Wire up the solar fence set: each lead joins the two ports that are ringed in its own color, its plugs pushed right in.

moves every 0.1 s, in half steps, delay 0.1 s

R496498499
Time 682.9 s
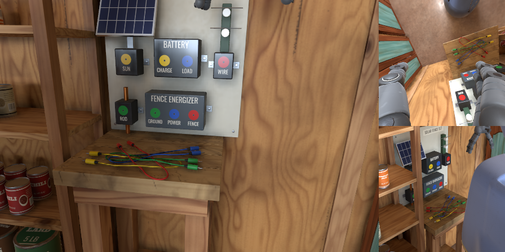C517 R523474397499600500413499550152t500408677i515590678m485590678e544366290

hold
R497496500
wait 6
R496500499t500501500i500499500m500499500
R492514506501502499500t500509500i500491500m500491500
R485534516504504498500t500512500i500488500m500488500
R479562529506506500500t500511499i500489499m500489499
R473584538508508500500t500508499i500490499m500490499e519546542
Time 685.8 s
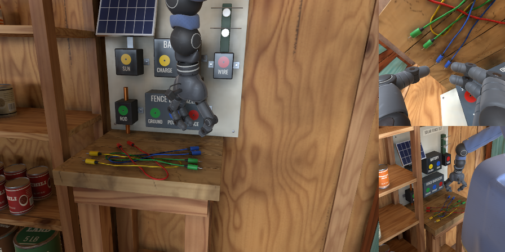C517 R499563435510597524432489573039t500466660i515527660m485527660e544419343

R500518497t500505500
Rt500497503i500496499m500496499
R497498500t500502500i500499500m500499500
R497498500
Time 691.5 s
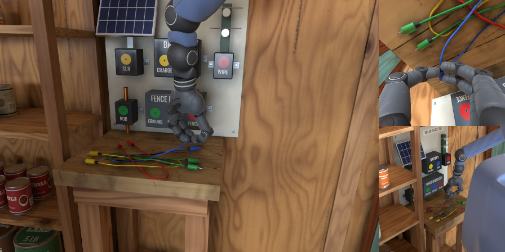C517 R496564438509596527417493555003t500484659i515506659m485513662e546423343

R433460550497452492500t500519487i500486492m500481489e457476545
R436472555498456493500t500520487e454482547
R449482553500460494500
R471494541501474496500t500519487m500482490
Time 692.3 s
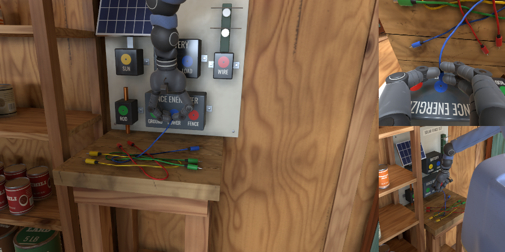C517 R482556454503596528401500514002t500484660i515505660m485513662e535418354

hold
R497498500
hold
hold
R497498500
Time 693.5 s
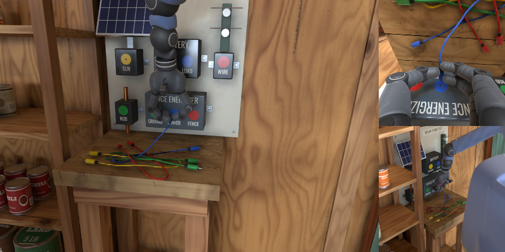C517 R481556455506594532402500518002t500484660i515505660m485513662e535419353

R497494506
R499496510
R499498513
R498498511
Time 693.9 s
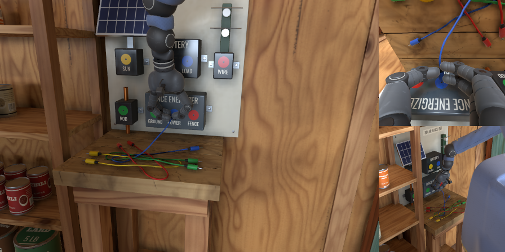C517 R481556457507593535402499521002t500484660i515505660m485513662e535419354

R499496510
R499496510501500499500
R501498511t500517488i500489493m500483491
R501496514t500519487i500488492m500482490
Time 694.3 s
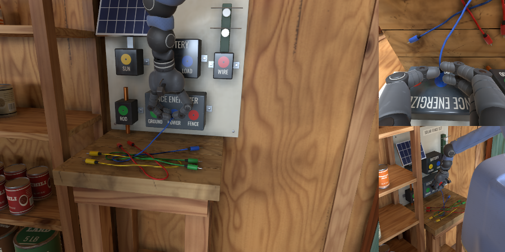C517 R482556458507593536402499521002t500484660i515505660m485513662e535420354

R501498514t500521486i500486492m500481489
R499496516
R499496518i500486491
R501496520
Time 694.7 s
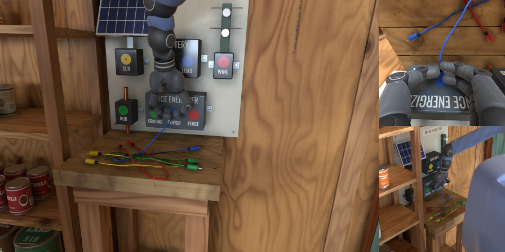C517 R482555460507593536402499521002t500484661i515505660m485512662e534420355

hold
R500498508
R499498504
R499498501
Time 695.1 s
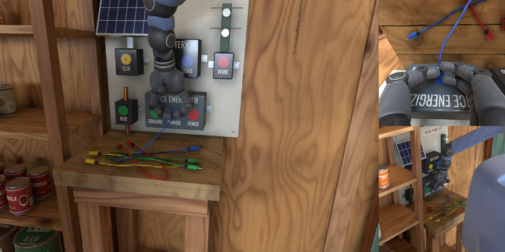C517 R482555460507593536402499521002t500484661i515505660m485512662e534421355

R497498500
hold
hold
R497498500t500519487i500489492m500483490
R497498497t500509492i500499496m500493494
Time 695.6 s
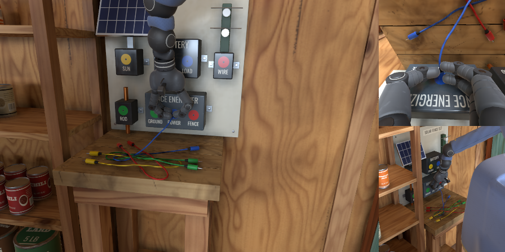C517 R482555460507593536402499522002t500484661i515505660m485512662e534421355

Rt500497498i500513500m500505498
Rt500491499i500517501m500511499
Rt500489500i500517502m500511500
Rt500493500i500509501m500507500
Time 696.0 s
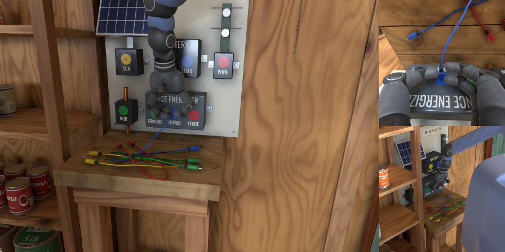C517 R482556460507593536402499521021t500477659i515520660m485521660e534420355

hold
R497494500
R498480496500502500500
R499462489500506500500t500501500
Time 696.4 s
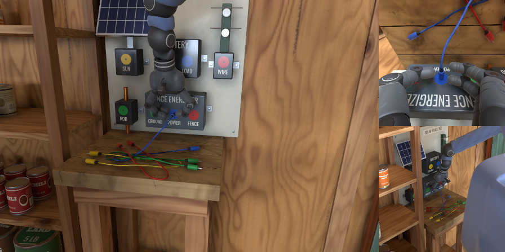C517 R482554460507593536402499522027t500475659i515524660m485523660e534420354

R513448474497526503500e506474484
R529446462496548507500e508474483
R548458457496562507500e513484480
R556480456496566507500e518500481
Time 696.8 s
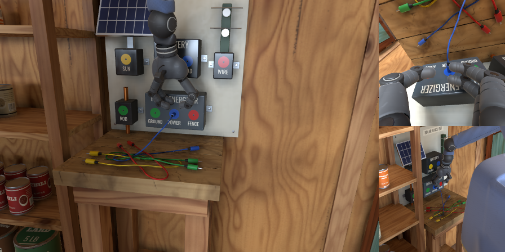C517 R488544453514594531413496550026t500475658i515524660m485523660e537414350

R553514462498566509500e515524492
R544542470498566509500e512546505
R526566480498564509500e500558521
R510574492500564508500
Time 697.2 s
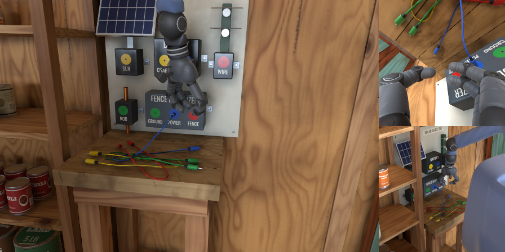C517 R498552446519596521447492585026t500475658i515524660m485523660e539421350

R499576499502562507500
R499568499503556506500
R499550499504542504500
R499530499503526503500
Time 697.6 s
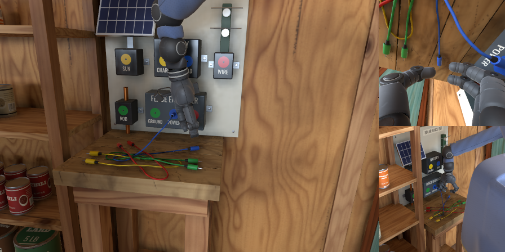C517 R499567446522597514485489598026t500475658i515524660m485523660e537435355

R497512497501512501500e493516510
hold
R497496500
hold
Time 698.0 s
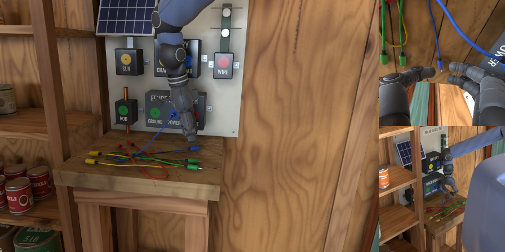C517 R498569446522597513491489599026t500475658i515524660m485523660e537436356

Ri500499500
R499504499500496500500t500502499i500498499m500499500
R499512499497490500500t500499500i500499500m500500501
R499520499494482503500t500502499i500498499m500498499
R499526501493478505500t500504499i500496499m500496499
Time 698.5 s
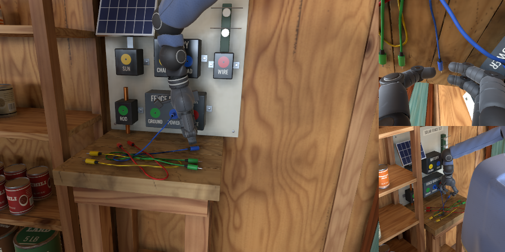C517 R498571446520597513486490598025t500476658i515523660m485523660e537437356

R499530499494482503500t500506498i500496498m500496498
R497530497497490503500t500499501i500501501m500500501
R499524499m500502501e497514503
R500516500500498500500e497508503
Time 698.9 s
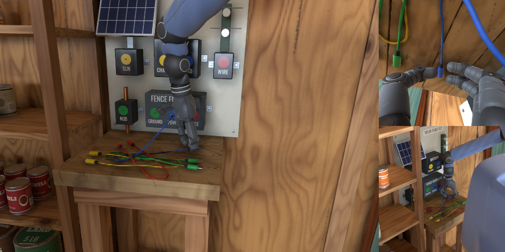C517 R499578446516598512475493597019t500479658i515520659m485520659e537441356

Re499508501
R497498500
hold
hold
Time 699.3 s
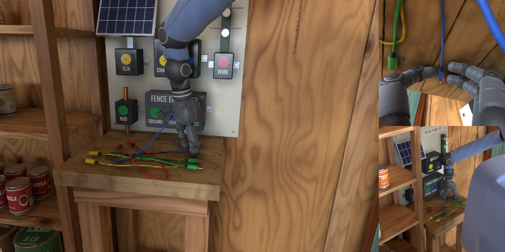C517 R499579446516598512475493596023t500477659i515522660m485522660e537441357

R499500499t500505500i500496500m500496500
Rt500506500m500495500
Ri500496500m500495500
R499500499t500504500i500496501m500495500
Ri500496501m500495500
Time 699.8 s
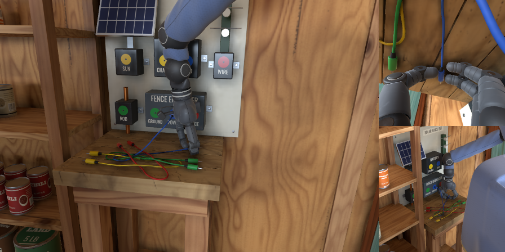C517 R499579446516598512475493596013t500482659i515518659m485517660e537441357

Rt500503500i500496501m500495500
Rt500503500i500496501m500495500
Rt500499500i500496501m500501500
Ri500496501
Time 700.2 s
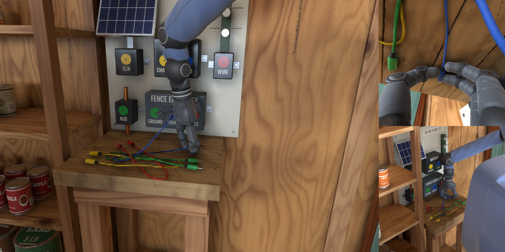C517 R499579446516598512475492596006t500485659i515514659m485513661e537441357

Ri500496500
Ri500496501
Rt500504498i500499500m500497499
Rt500511494i500494497m500491496
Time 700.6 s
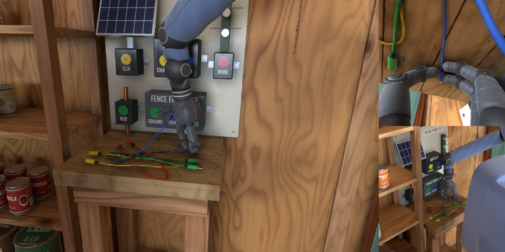C517 R499579446516598512475492596007t500483659i515510659m485515660e537441357

Rt500517490i500489494m500486493
Rt500518489i500487493m500485492
Ri500487493
R499498499i500487493
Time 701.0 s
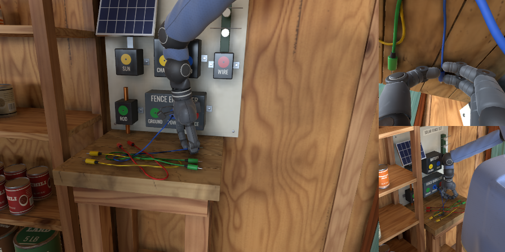C517 R499579446516598512475493596004t500485658i515510659m485514660e537441357

R499488499500498500500m500484492
R499472499500494500500t500518488m500484491
R497442497499482499500t500515490i500489494m500486492
R497416492499470499500t500513492i500490495m500488494e510442480
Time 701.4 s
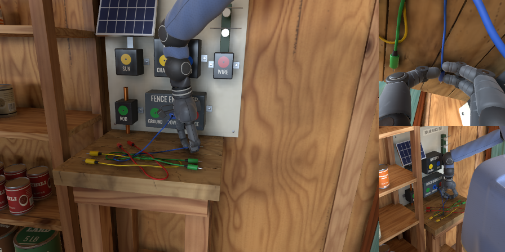C517 R499576446516598512471493596004t500485659i515510659m485514661e538437355

R493402480497462497500t500514491m500487493e517428467
R494398468497456497500t500516490i500488494m500485493e521424457
R492398458496454499500t500518488i500487492m500484491
R491398454496454499500t500519488i500486492m500483491
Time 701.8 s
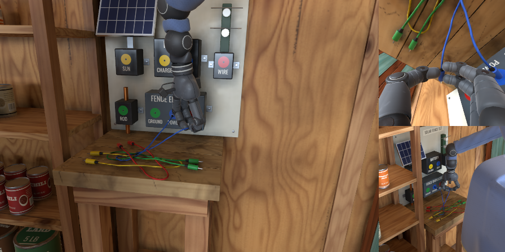C517 R498555441514598516444494583004t500485659i515510660m485513661e542420345

R487398461497454497500m500483490e517430448
R483394474497454497500t500519487i500485492
R478392494497454497500
R478394512497456497500e486440482
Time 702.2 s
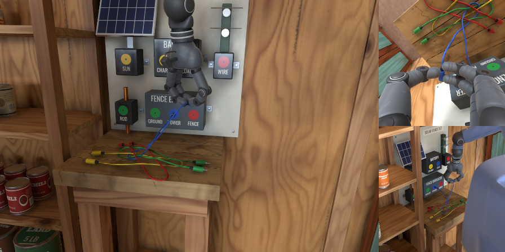C517 R496533434510598519420496559003t500486659i515509660m485514661e545406335

R476396532497454497500e474440496
R478406548497454497500e469450507
R489436563497458497500
R498468571497464497500
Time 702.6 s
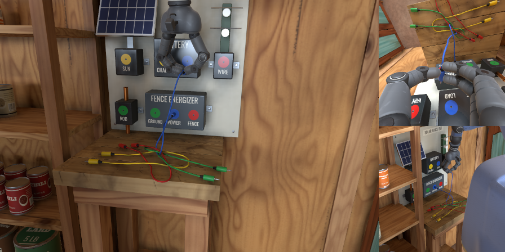C517 R491513442505598520404499529003t500486659i515509660m485514661e538394336

R503490559500476497500
R502498540501486499500
R501498517
hold
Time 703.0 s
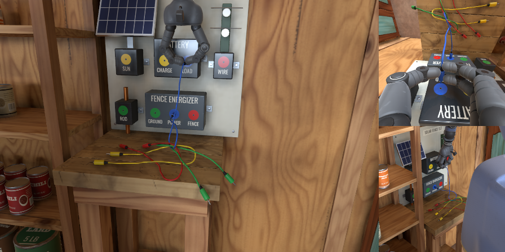C517 R492512453503598520401500513003t500486659i515509660m485514661e535395341

hold
hold
hold
hold
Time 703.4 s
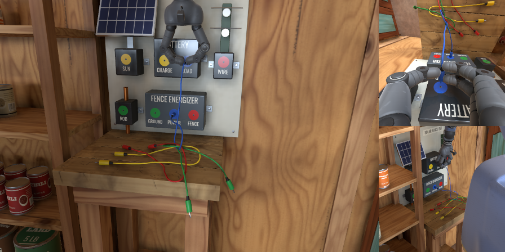C517 R492511453503598520401500513003t500486659i515509660m485514661e535395341

hold
hold
hold
hold
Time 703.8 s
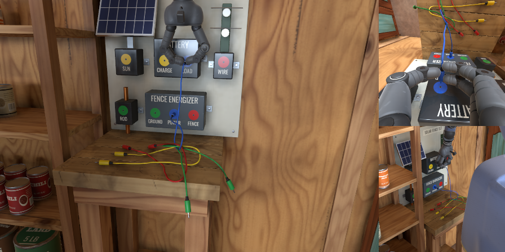C517 R492512453503598520401500513003t500486659i515509660m485514661e535395341

hold
hold
hold
hold
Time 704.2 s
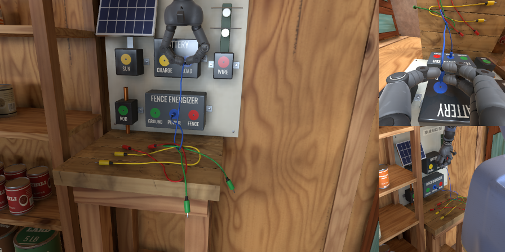C517 R492511453503598520401500513003t500486659i515509660m485514661e535395341

hold
hold
hold
hold
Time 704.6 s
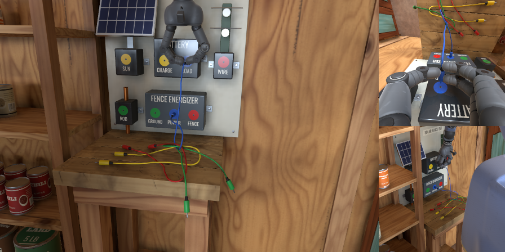C517 R492512453503598520401500513003t500486659i515509660m485514661e535395341

R497498500
R497498506
R499498510501498499500
R499498510
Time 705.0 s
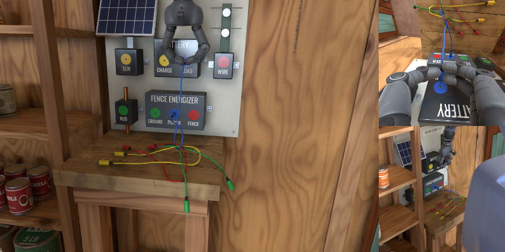C517 R492512454503598520401500513003t500486659i515509660m485514661e535395342

R499496510
R499496510
R498496511t500517489i500487493m500485492
R498496511t500514491i500489494m500487493
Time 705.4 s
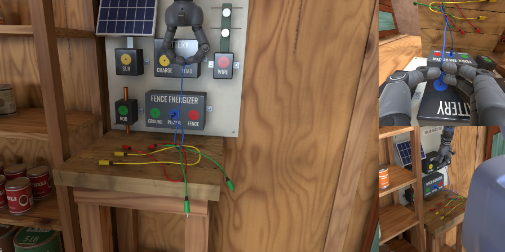C517 R493512456503598521401501512003t500486659i515509660m485514661e534396343

R499496516t500516490i500488493m500485492
R501498514m500486492
R499496516t500517489i500487493m500485492
R499496516t500519487i500486491m500483490
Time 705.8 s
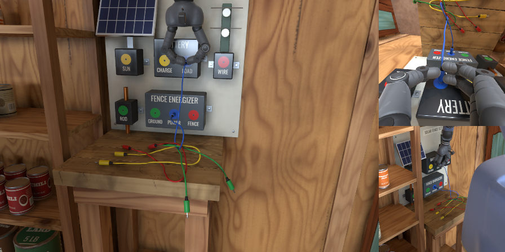C517 R493512458503598521401501512003t500486659i515509660m485513661e533396345

R501496520i500485491
R500498524m500482490
R500498521
R499496518
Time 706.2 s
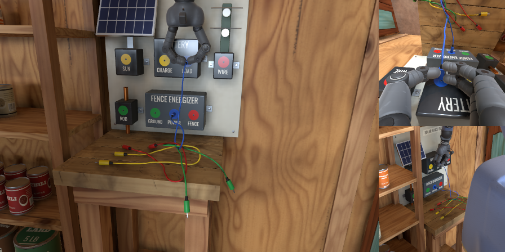C517 R493512460503598520401501512003t500486659i515510660m485513661e532397346

hold
R499496513
R499496507
R499496504
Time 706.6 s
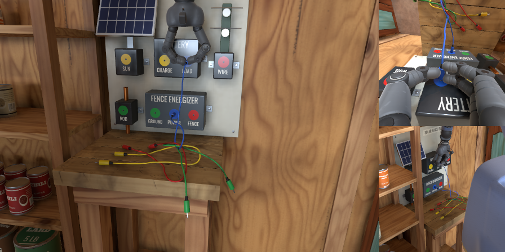C517 R493512460503598520401501512003t500486659i515510660m485513662e532397346

R497496506501500501500
hold
hold
R496498502t500518488i500486492m500484490
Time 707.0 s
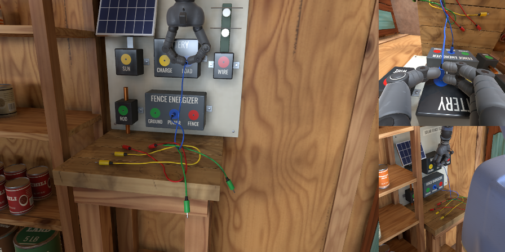C517 R493512460503598520401500512003t500486659i515510660m485513662e532397346

R496498496t500509493i500494495m500492493
Rt500497498i500506499m500503497
Rt500491500i500512500m500508499
Rt500490501i500513501m500509500
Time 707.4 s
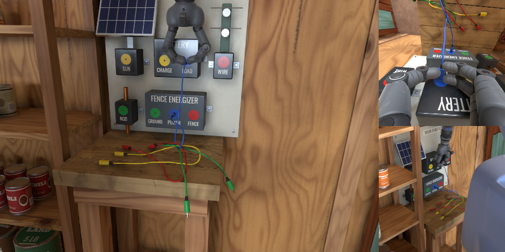C517 R493512460503598521401500512007t500484657i515512659m485514659e533397345

Rt500492501i500509501
Rt500498500i500503500m500503500
hold
R496496499i500499500
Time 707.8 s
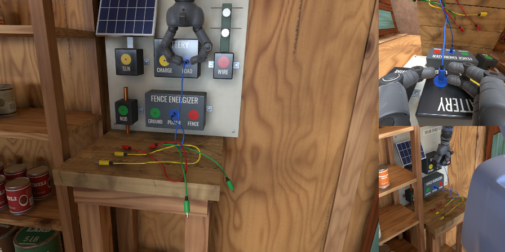C517 R493512460503598521401500512024t500476659i515523660m485522660e533397345

R494494497500502500500
R494494495
R495494490
hold
